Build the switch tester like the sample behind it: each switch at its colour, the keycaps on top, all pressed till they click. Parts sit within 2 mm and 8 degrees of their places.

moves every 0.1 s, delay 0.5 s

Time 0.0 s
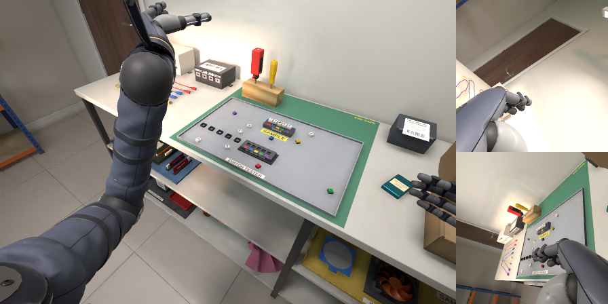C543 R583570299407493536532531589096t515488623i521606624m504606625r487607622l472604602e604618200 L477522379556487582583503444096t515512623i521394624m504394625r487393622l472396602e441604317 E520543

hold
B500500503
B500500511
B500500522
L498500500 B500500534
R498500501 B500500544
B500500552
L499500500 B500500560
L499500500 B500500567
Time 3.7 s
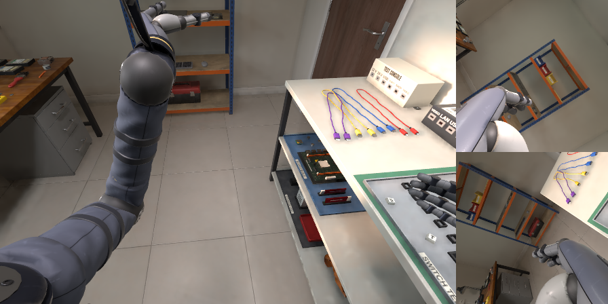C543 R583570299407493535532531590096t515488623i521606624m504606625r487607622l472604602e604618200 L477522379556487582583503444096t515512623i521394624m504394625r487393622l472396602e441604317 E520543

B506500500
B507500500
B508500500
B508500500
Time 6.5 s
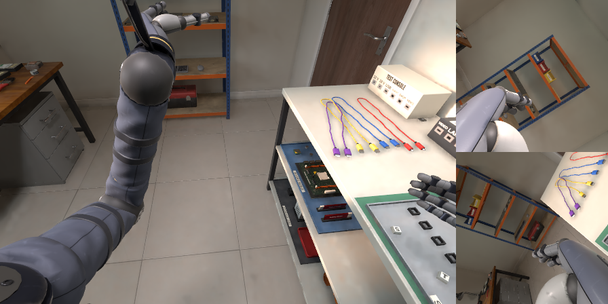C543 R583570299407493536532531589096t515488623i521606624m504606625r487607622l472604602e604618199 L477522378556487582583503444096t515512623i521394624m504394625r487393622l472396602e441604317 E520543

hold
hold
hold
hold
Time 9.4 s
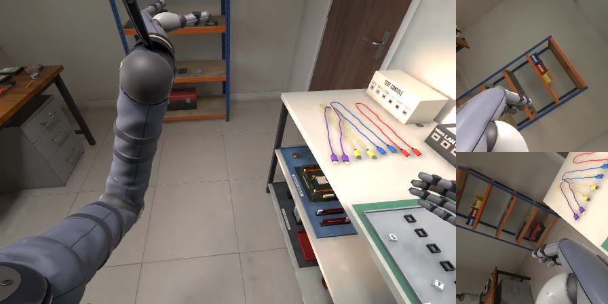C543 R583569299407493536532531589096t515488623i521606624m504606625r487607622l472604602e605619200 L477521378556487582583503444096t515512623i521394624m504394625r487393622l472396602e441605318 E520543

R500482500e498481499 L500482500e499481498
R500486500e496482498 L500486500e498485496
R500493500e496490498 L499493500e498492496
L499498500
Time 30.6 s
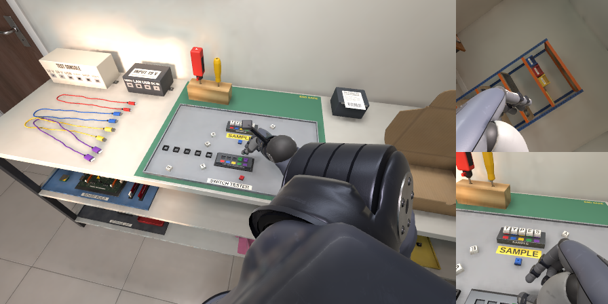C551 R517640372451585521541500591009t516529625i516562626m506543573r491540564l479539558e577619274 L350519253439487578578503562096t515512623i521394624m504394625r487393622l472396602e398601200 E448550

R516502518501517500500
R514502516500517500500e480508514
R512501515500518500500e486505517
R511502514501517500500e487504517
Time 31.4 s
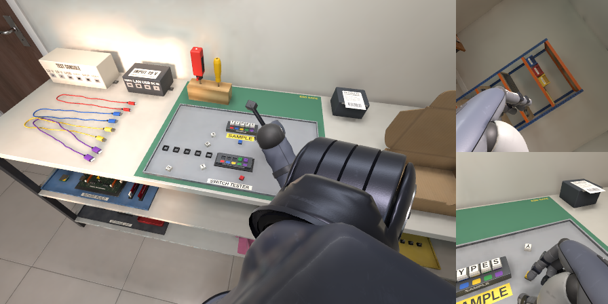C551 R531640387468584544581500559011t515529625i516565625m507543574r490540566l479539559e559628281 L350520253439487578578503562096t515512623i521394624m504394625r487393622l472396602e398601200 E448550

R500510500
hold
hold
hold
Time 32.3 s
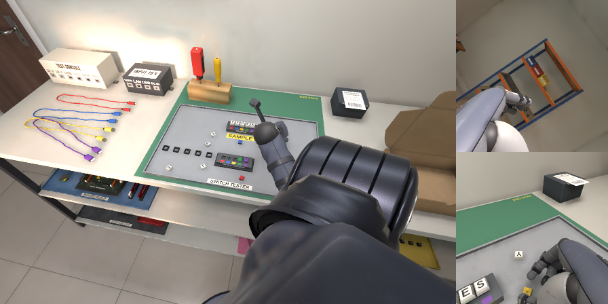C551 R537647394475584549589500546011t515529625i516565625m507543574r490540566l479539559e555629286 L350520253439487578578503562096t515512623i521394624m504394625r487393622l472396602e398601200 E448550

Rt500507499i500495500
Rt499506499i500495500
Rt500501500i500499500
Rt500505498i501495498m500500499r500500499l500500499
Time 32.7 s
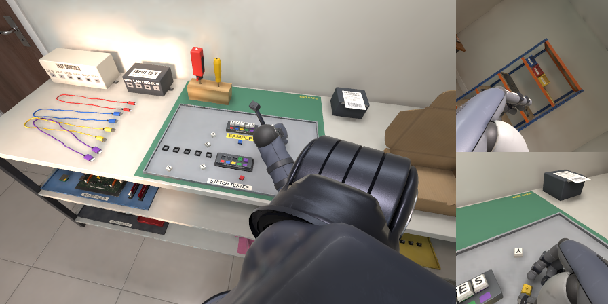C551 R537650394475584549589500546011t515529625i516565625m507543574r490540566l479539559e554629285 L350520253439487578578503562096t515512623i521394624m504394625r487393622l472396602e398601200 E448550

R500498500m500500497r500500497l501500498
R500493500t501507498i501494498l501500497
R499487499m500500497r500500497
R495481495m500500497r500500497l500501498e502499503
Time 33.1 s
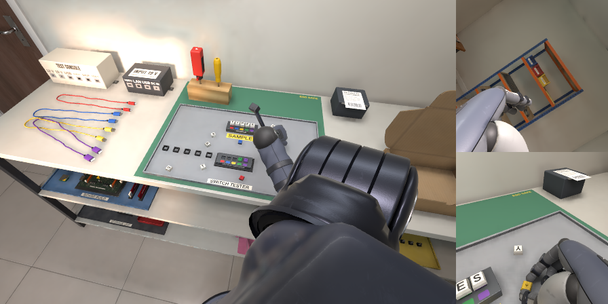C551 R537651394475584548589500546002t515535625i515561626m507543574r490540566l479539559e554629285 L350520253439487578578503562096t515512623i521394624m504394625r487393622l472396602e398601200 E448550

R490477491500499500500m500500497r500501498l500501498e502500502
R487483488500493500500t500505499i500495499r500501498
R486491487500487500500r500501499
R486496486500484500500
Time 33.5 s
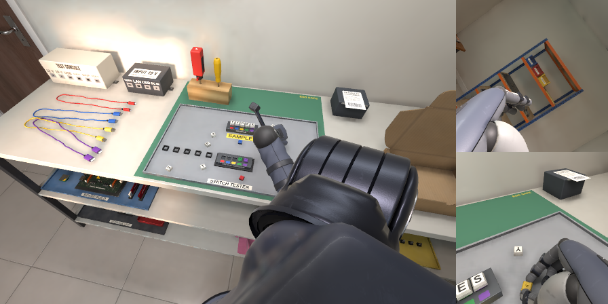C551 R537650394475584549589500546001t515535624i516560625m507543572r490540564l479539557e554629285 L350520253439487578578503562096t515512623i521394624m504394625r487393622l472396602e398601200 E448550

R486497486500482500500t501505499
R485498486500482500500
R483499484500482500500e523490490
R481500483500482501500e523489491
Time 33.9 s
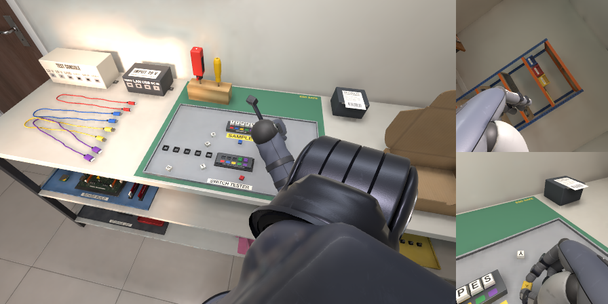C551 R533641391473584548587500549001t515536624i516560625m507543568r490541561l479540555e556629285 L350520253439487578578503562096t515512623i521394624m504394625r487393622l472396602e398601200 E448550

R481500483500482501500e521489493
R482500484500482500500e521489496
R483500485500482500500
R485501487500482500500
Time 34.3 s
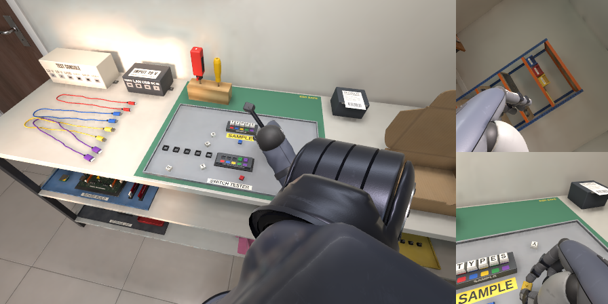C551 R526640384462584539572500570001t515536625i516560626m507543568r490541560l479540555e563626280 L350519253439487578578503562096t515512623i521394624m504394625r487393622l472396602e398601200 E448550

R486502488500483500500
R485503487500487501500
R484505486500491501500
R488510490
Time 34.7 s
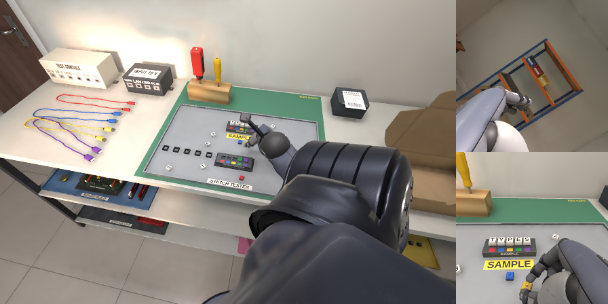C551 R518640376453584528550500586001t515536625i516560626m507543568r490541560l479540555e573622277 L350520253439487578578503562096t515512623i521394624m504394625r487393622l472396602e398601200 E448550

R494513495
R498509498
hold
hold
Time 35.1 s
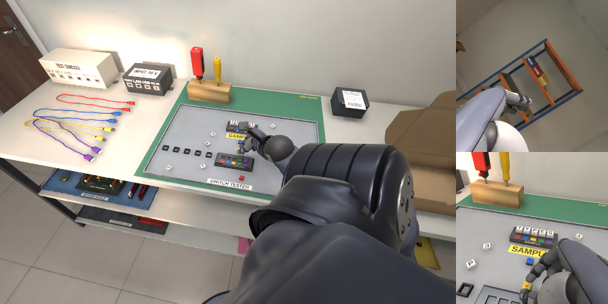C551 R511641370448584516528500596001t515536625i516560626m507543568r490541560l479540555e580617277 L350519253439487578578503562096t515512623i521394624m504394625r487393622l472396602e398601200 E448550

hold
R500501499500499500500
hold
R501502499
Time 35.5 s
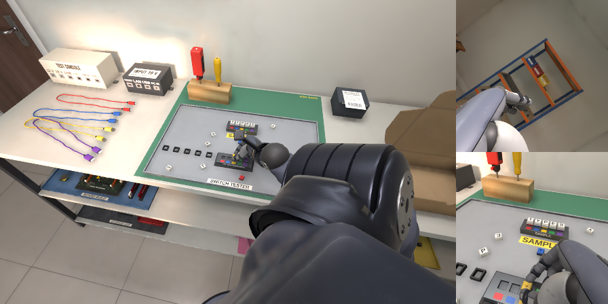C551 R507645367447584514524500597001t515536625i516560626m507543568r490541560l479540555e579618275 L350519253439487578578503562096t515512623i521394624m504394625r487393622l472396602e398601200 E448550

R501503499t500504499i500496499
R500503500t500501500i500499500
R500502500t500499500i500501500
R500502500t500498500i500502500
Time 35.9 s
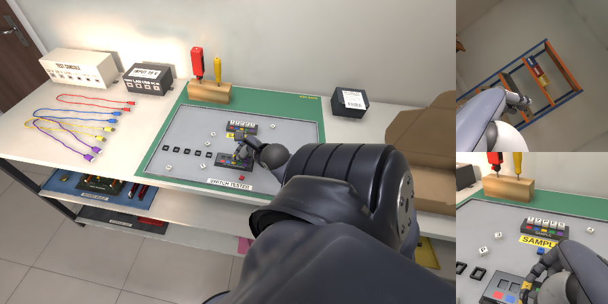C551 R507645367447584513524500597001t515536625i516560626m507543568r490541560l479540555e579618275 L350519253439487578578503562096t515512623i521394624m504394625r487393622l472396602e398601200 E448550

Rt500497500i499503500
Rt500495500i500504500
Rt499493500m500500502r500500502l500500502
R500496501m500501503r500500503l500499503
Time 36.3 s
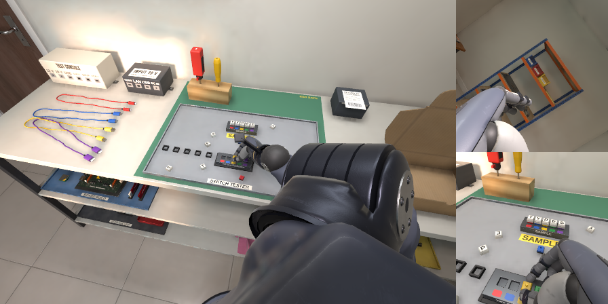C551 R507646367447584513524500597002t515535625i515561626m507543568r490541560l479540555e579617275 L350519253439487578578503562096t515512623i521394624m504394625r487393622l472396602e398601200 E448550

R499492502t499505500i500494500m499500506r500499505l500499505e503498506
R499493501t499507500i500494500
R500497500t500507500i500493500
Rt500506500i501493500m500500501
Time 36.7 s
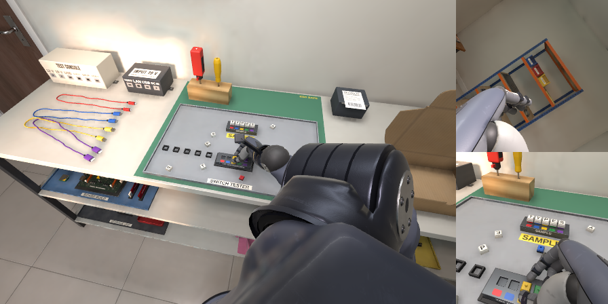C551 R508647367447584513524500597007t516532625i515564626m507543568r490541560l479540555e579617274 L350519253439487578578503562096t515512623i521394624m504394625r487393622l472396602e398601200 E448550

Rt500506500i501493500
R500501500t500506499i501493499
R500502500
R500506500t500506498i501493498m500500497r500501498l501500498
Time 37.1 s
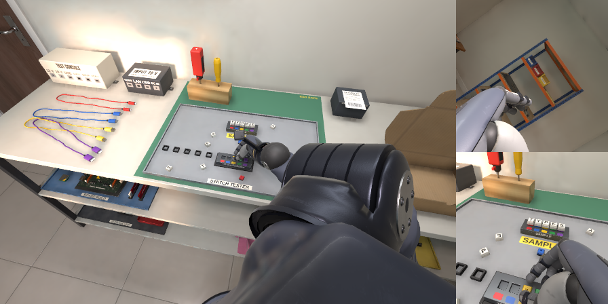C551 R507645367447584513524500597002t515534625i516560626m506543574r490540566l478539560e580617276 L350519253439487578578503562096t515512623i521394624m504394625r487393622l472396602e398601200 E448550

R501511499r500500497
R501515499m500500497r500500497l501500497
R502519499m500500497r500500497
R501521499l500500498
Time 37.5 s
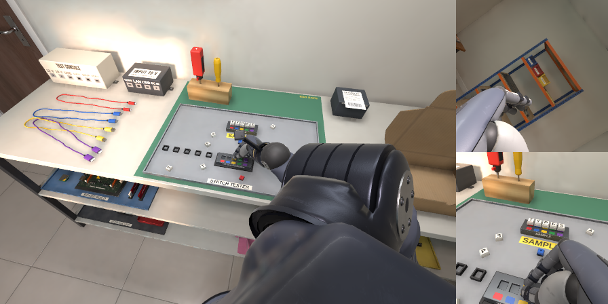C551 R507645367447584513524500597000t515540625i516553626m506543574r490540566l478539560e580617276 L350520253439487578578503562096t515512623i521394624m504394625r487393622l472396602e398601200 E448550

R501523499m500500497r500501498l500501498
R501524500
R501521500t497504499i500495498
R499507500t499501500i500498500m500500501l500499500
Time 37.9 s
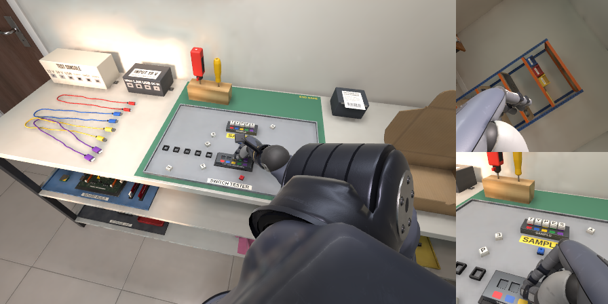C551 R507646368446583515524498597000t517541625i517551626m506543571r490540563l479539557e579617276 L350520253439487578578503562096t515512623i521394624m504394625r487393622l472396602e398601201 E448550

R499492500t500499500i500501500r500499501l500499501
R499484497t500498500i500502500e504497506
R501481493500501499500t500496500i499503500
R504487486500505499500t498489500i498511500m500500503r500500502l500500502
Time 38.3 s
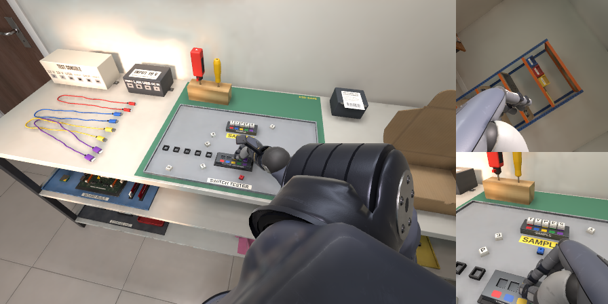C550 R507647369445582516523497597000t519541624i517553626m506543568r490541561l479540555e579617276 L350520253439487578578503562096t515512623i521394624m504394625r487393622l472396602e398602202 E448550

R506494482500510499500t497490500i498511500m500500504
R507501480499513499500r500500503e489504472
R507504480499514499500t498497500m500500502l501500502e494500476
R506507482500511499500r500500502e501496482
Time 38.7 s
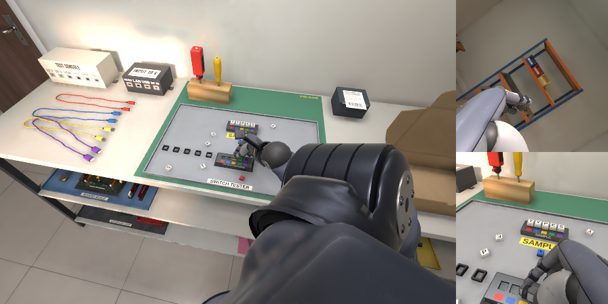C551 R508642366447584513524500597000t519540624i517554626m506543569r490540561l478539556e580617275 L350519253439487578578503562096t515512623i521394624m504394625r487393622l472396602e398601200 E448550

R505511483500507499500m500500501e506493487
R504514482500504500500e512488488
R503514482e514486489
R502509488i500500499
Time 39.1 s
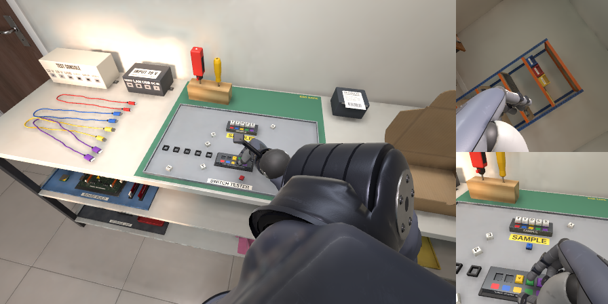C551 R511640359451585521539500592010t516529624i515565626m506544573r490540564l478539558e577618267 L350520253439487578578503562096t515512623i521394624m504394625r487393622l472396602e398601200 E448550

hold
hold
hold
R500505500e504498504
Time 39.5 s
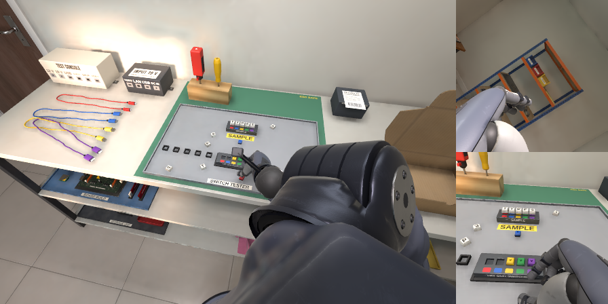C551 R513645351454585526548500588011t515529624i515565626m506544574r490540565l479539559e579615260 L350519253439487578578503562096t515512623i521394624m504394625r487393622l472396602e398601200 E448550

R500509500e506497506
R500509500e506497506
R500507500t499504500i500497501e505497506
R500505500t499505500e503498504
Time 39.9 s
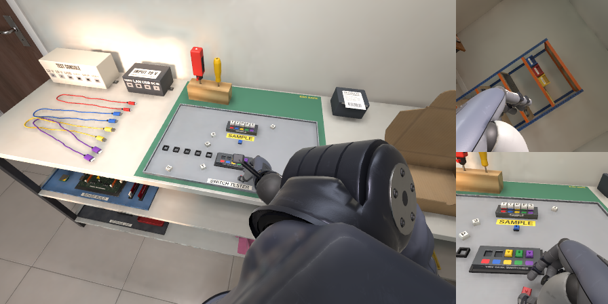C551 R513647349453585525548500588011t515529624i515565625m506544574r490540565l479539559e582613258 L350520253439487578578503562096t515512623i521394624m504394625r487393622l472396602e398601200 E448550

Rt500505500i501495500e500500501
Rt500505500i501493500
Rt500505500i500494500
Rt500502499i500497499
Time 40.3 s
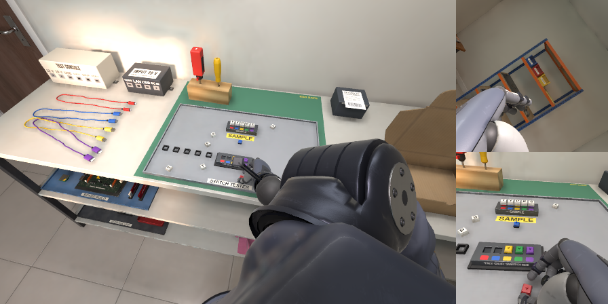C551 R513650349453585525547500588011t515529624i515565625m506544574r490540565l479539559e583612260 L350519253439487578578503562096t515512623i521394624m504394625r487393622l472396602e398601200 E448550

R500499502t501505498i501495497m500500498r500501498l500500499
R499495510m500500497r500500497l500500497
R497490519t501508498i501493498m500500497
R494482526i501494499m500500497r500500497l500500497
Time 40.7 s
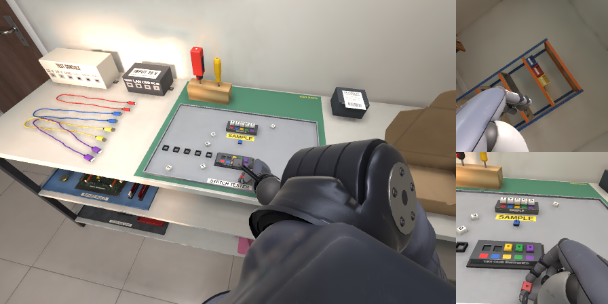C551 R513651349454585525548500588003t515534625i516560626m506544574r490540565l479539559e584611261 L350519253439487578578503562096t515512623i521394624m504394625r487393622l472396602e398601200 E448550

R491477527499499500500
R487480520499494500500m500500497l500501498
R483487513500490500500i501493498r499501499e505496532
R480494513501487500500
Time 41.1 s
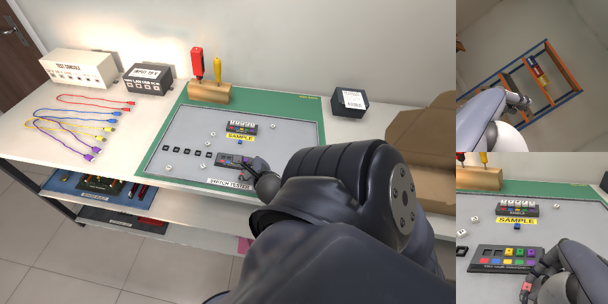C551 R513649352453585525548500588002t515534624i516559625m506544572r491540563l479539557e584612263 L350519253439487578578503562096t515512623i521394624m504394625r487393622l472396602e398601200 E448550

R478499516500486500500
R481504517500489500500
R485508515500493500500
R491511508
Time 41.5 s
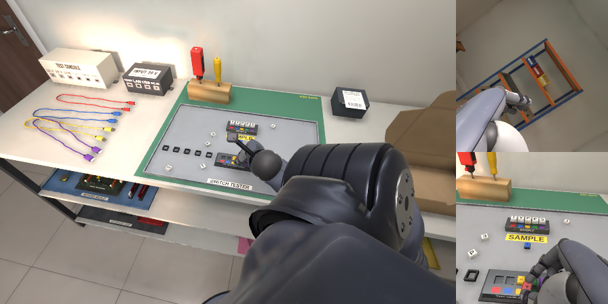C551 R508641361452585522542501591002t515535624i516559626m506544569r490540561l479540555e583615277 L350519253439487578578503562096t515512623i521394624m504394625r487393622l472396602e398601200 E448550

R497512502
R500508499
hold
hold
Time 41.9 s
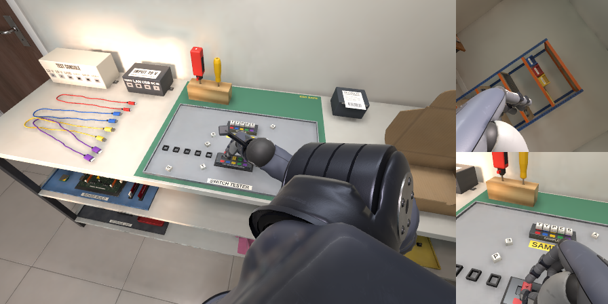C551 R499641368449585514526500597002t515535624i516559626m506544568r490541560l478540554e584613290 L350519253439487578578503562096t515512623i521394624m504394625r487393622l472396602e398601200 E448550

hold
R500502500500501500500
R501503499500502500500t500505499i500495499
R501503499500502500500t500502500i500498500e499501499
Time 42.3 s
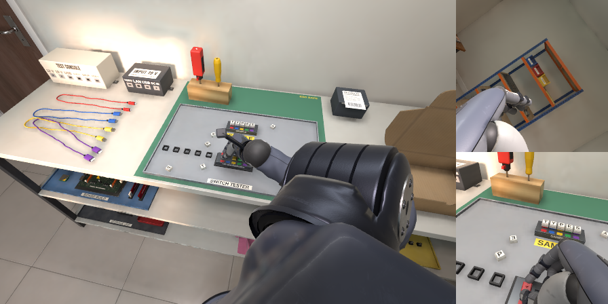C551 R497645369449585513524500597002t515535624i516559626m506544568r490541560l478540554e582614292 L350519253439487578578503562096t515512623i521394624m504394625r487393622l472396602e398601200 E448550

R500503499t500499500i500501500
Rt500498500i500502500
R500502500t500497499i500503499
Rt500495500i500504500
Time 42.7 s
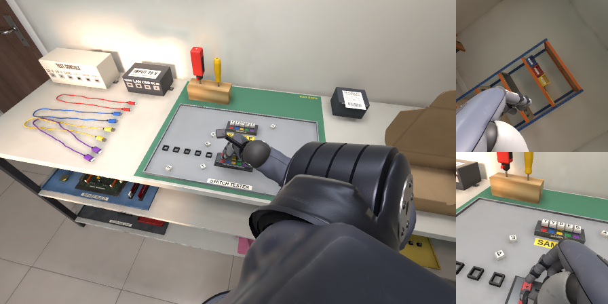C551 R497646369449585513525500597002t515535624i516559626m506544568r490541560l478540554e581614291 L350519253439487578578503562096t515512623i521394624m504394625r487393622l472396602e398601200 E448550

R500501500t500494500i500504500m500500502r500500502l500500502
R500497501t499494500i499503500m500499504r500500503l500499504
R500493501t499503500i500495500m500500506r500499505l501499505
R499493501
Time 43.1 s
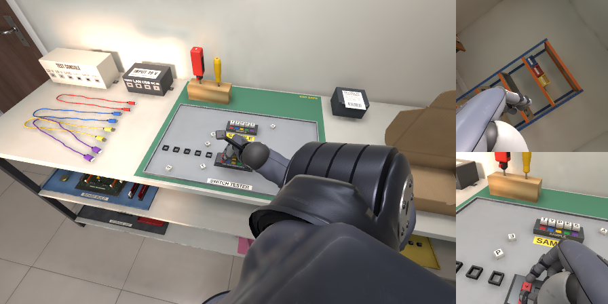C551 R498647369449585514527500596004t515533625i516561626m506544568r490541560l478540554e581615291 L350519253439487578578503562096t515512623i521394624m504394625r487393622l472396602e398601200 E448550

R500496500i500493499
R500498500t500504500i500493500r500500501
Rt500504500i501495500
R500501500t500504500i501494499
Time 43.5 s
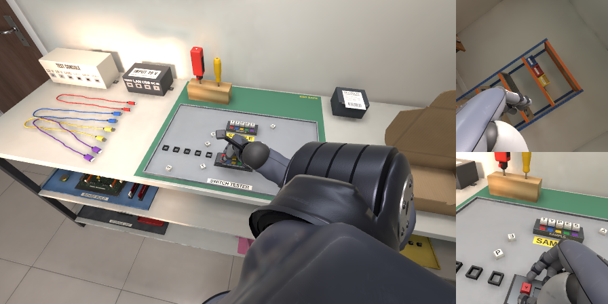C551 R498646369449585514527500596011t515528624i516564626m506543571r490541563l478539557e581615291 L350519253439487578578503562096t515512623i521394624m504394625r487393622l472396602e398601200 E448550

R500502500t500504500
R500506499t500504500
R500511499t500504500i500499500
R501514499t500501500
